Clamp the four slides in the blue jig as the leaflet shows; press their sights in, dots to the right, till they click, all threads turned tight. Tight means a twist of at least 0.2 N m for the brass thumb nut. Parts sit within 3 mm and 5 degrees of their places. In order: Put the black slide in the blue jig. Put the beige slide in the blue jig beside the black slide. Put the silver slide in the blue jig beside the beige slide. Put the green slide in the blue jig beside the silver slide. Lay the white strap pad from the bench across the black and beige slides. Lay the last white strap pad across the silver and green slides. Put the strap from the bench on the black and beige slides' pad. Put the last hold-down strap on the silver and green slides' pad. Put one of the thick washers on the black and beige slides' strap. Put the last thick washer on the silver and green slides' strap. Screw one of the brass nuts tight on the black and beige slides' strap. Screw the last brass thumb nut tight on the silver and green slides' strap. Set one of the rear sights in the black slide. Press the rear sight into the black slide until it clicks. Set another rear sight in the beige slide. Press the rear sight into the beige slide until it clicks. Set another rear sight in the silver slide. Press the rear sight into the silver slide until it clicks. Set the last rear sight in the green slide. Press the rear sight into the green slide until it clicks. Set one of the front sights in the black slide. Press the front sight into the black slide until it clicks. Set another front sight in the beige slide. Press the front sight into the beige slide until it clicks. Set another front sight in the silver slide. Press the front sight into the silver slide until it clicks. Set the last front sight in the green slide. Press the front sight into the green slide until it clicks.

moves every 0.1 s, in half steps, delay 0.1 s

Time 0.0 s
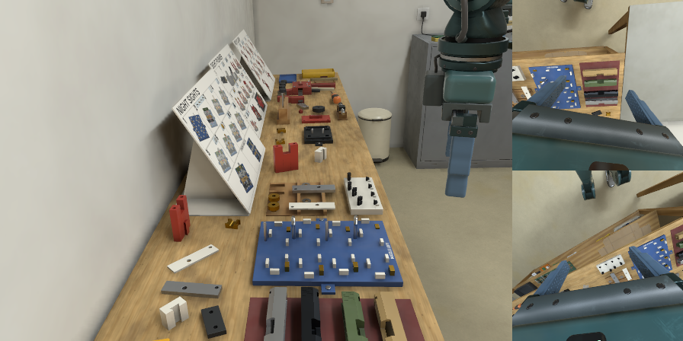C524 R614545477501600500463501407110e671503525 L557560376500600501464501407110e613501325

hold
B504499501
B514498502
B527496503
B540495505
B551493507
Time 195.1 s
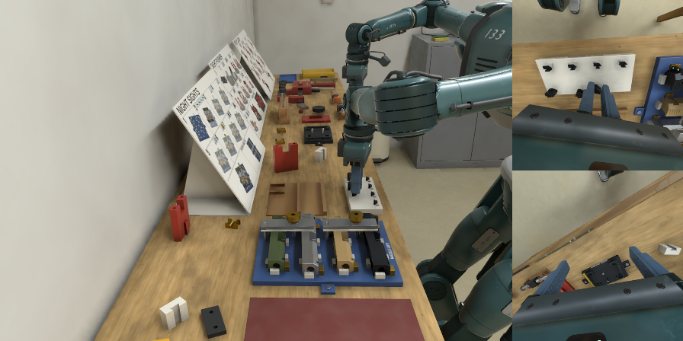C524 R574600593501600501465501406110e640536627 L552621487500600500464500407014e553548414

L499460496500498500500
L492444479498494500500
L486444456496490499500
L475462425494484501500
L468488398490478502500
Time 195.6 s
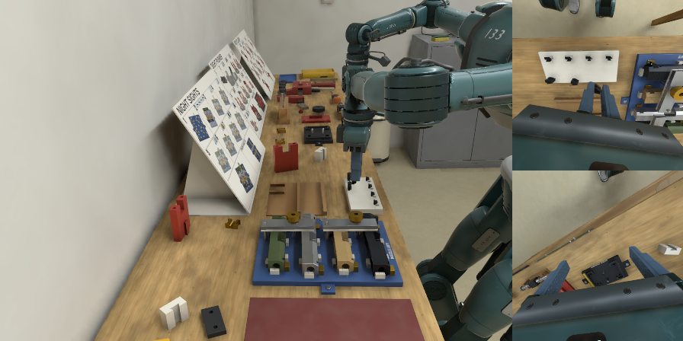C524 R574600594501600501465501406110e640536627 L549609478500600498471498404014e557542405

L467502388490476502500
L466504394490476502500e545496429
L471510412492480503500e538496449
L476518433494484503500
L488526464
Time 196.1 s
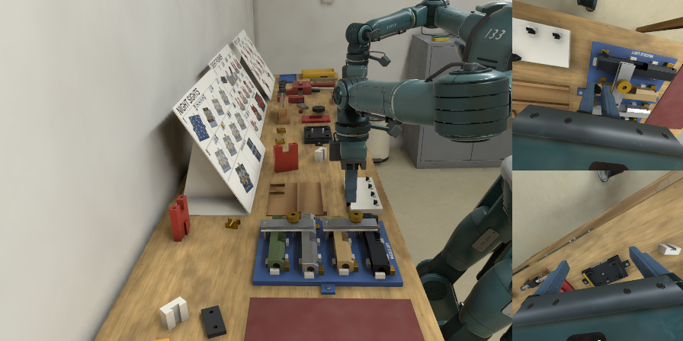C524 R574600593501600501465501406110e640536627 L540612451499600490491490401014e568542388

L496530487498498500500
L500522498
hold
hold
hold
L500504502
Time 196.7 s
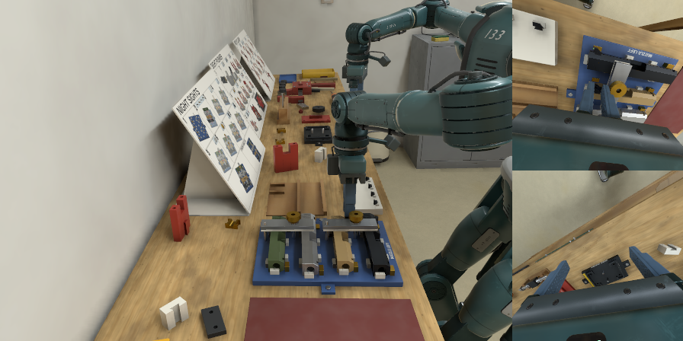C524 R574600593501600501465501406110e640536627 L540615451499599490491490401014e568544388

L500508502
L500506502
L499502504
L497500507
L497500505502498500500
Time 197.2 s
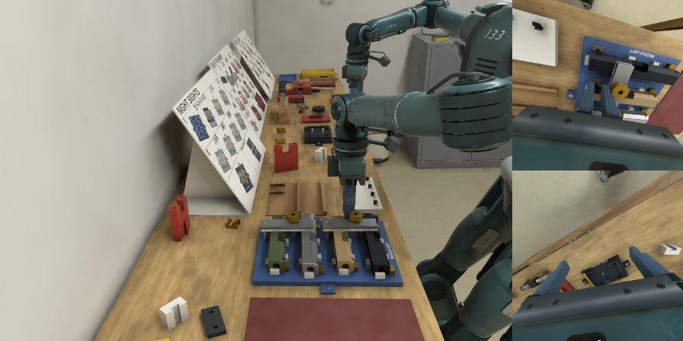C524 R574600593501600501465501406110e640536627 L540617451499599489491489401014e567544389

L497502505508500501500
L497502505514500500500
L496502503514500500500
L498502502514500500500
L498504500
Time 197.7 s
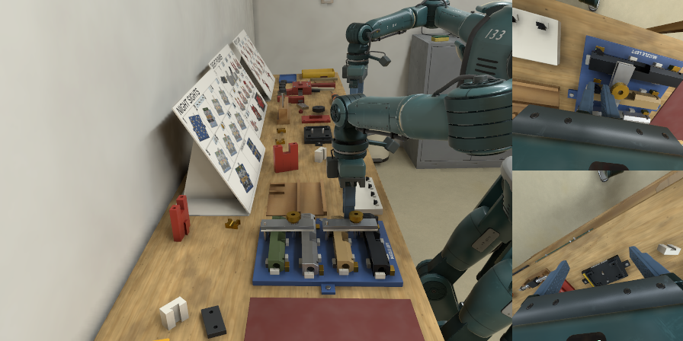C524 R574600593501600501465501406110e640536627 L540617451500600497492497400014e570545385

L498506500
L500508500
L500508500
L500506500
hold
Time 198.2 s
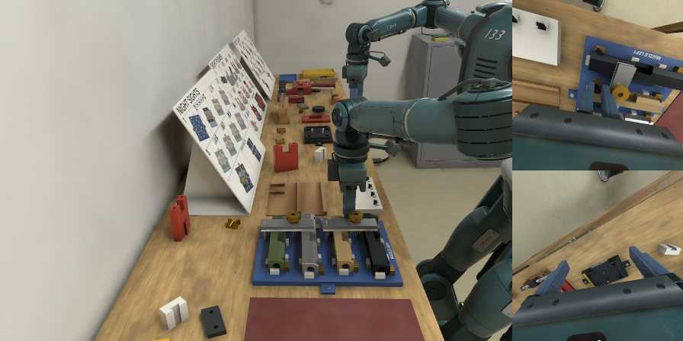C524 R574600593501600501465501406110e640536627 L540618451500600499492499400014e571546384

hold
L500500500500500500510
L500500500500500500504
L500500502
L504494510
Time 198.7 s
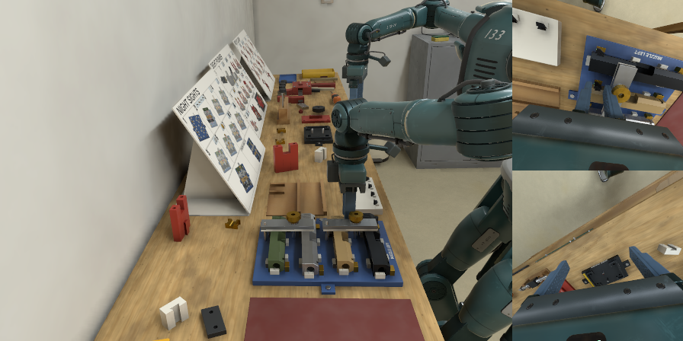C524 R574600594501600501465501406110e640536627 L540618451500600500492499400018e571546385

L509490519
L509498519
L507512515
L503516508
L500512502
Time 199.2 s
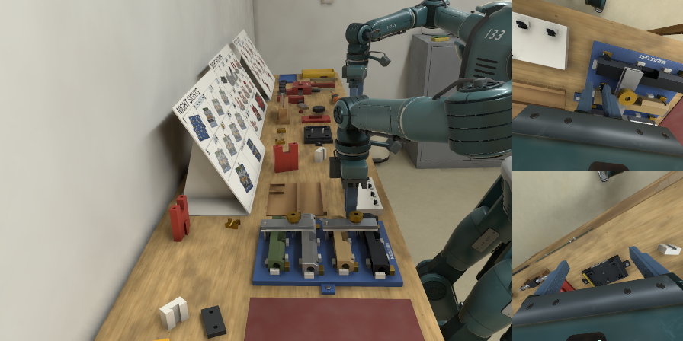C524 R574600593501600501465501406110e640536627 L542619455500600499492499400018e569546387

L500506500
hold
hold
L500514500
L500522500
L500530500
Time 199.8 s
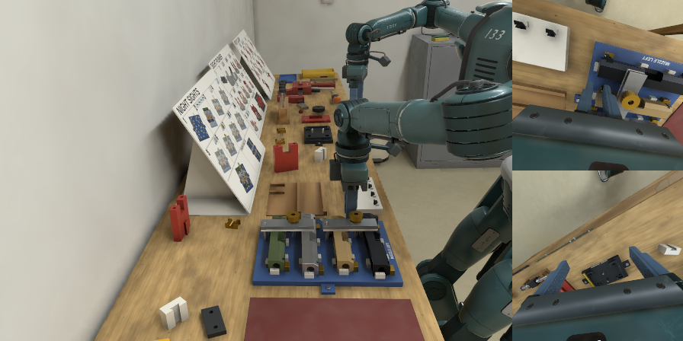C524 R574600593501600501465501406110e640536627 L542620455499600499492499400018e569547387

L502536500
hold
hold
L502536500
L502534500
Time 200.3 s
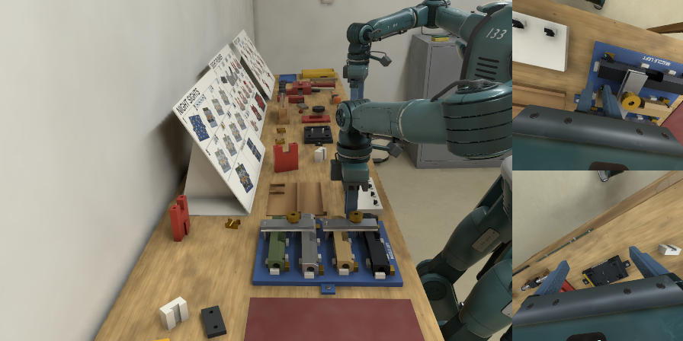C524 R574600594501600501465501406110e640536627 L542620455497600498492498400019e568547388

L502520500
L502506500
L502504500
hold
L500504500
